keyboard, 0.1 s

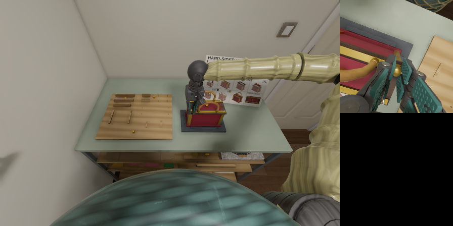R 114 560 483, 0 100 0, -100 0 -6, 13. Base. Head -10 51. Camera 728, 0 78 63, 100 0 0

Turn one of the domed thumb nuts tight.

> e11 x13
